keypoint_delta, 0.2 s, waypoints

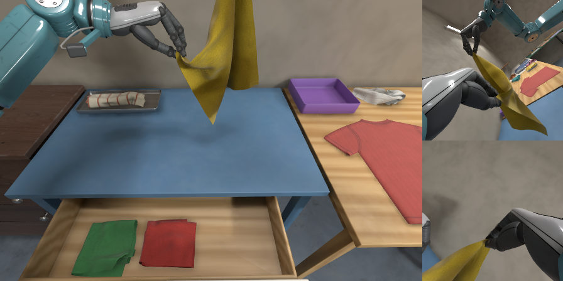R 48 9 452, -20 79 58, -25 -62 75, 0, tips 13 39 125, 18 48 125, 3 47 125. L -69 173 438, 62 77 15, -75 63 -17, 0, tips 15 -39 125, 22 -49 125, 4 -49 127. Base. Head 0 46. Camera 1272, 0 72 70, 100 0 0

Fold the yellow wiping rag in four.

R485475518496496505495495504t504520493i501489496m501495498 L509499510508492511506490512t502481493i498510496m500508496 B500500500
